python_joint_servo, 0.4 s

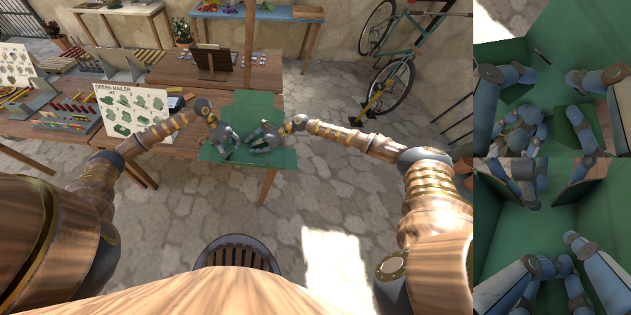R joints 46 73 -106 92 120 -44 66, 672 -17 842, -4 77 -63, 73 -41 -55, 0, tips 0 21 160, 32 5 190, -1 28 189, -27 4 188. L joints 50 58 -87 105 74 -83 -40, 641 103 845, -1 -38 -92, 3 92 -38, 59, tips 0 40 178, 43 1 179, 0 -40 178, -44 1 179. Torso joints 308. Base. Camera 103 8 1541, 56 6 -83, 10 -99 0
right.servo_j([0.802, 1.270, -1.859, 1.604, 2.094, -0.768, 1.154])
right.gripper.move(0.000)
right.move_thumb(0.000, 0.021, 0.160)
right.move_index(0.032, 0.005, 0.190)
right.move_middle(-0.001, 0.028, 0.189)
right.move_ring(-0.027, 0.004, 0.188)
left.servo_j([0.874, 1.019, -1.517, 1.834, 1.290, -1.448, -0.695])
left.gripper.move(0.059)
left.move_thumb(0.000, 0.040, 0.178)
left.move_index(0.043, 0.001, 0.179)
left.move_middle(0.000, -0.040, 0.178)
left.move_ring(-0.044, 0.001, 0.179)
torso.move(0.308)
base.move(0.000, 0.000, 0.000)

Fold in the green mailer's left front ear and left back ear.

right.servo_j([0.790, 1.260, -1.873, 1.583, 2.080, -0.768, 1.146])
right.gripper.move(0.003)
right.move_thumb(0.000, 0.021, 0.159)
right.move_middle(-0.015, 0.054, 0.191)
right.move_ring(-0.063, 0.033, 0.188)
left.servo_j([0.792, 1.049, -1.528, 1.826, 1.255, -1.460, -0.613])
left.gripper.move(0.047)
left.move_thumb(0.000, 0.037, 0.177)
left.move_index(0.035, 0.000, 0.176)
left.move_middle(0.000, -0.035, 0.177)
left.move_ring(-0.036, 0.000, 0.176)
torso.move(0.307)
